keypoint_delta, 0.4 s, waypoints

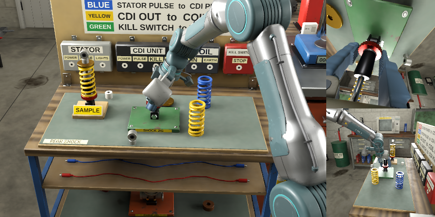R -37 687 1148, -41 91 8, -17 1 -98, 53. Base. Camera 777, 0 52 85, 100 0 0

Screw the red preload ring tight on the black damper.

R472500483563501527494499586 B500500500
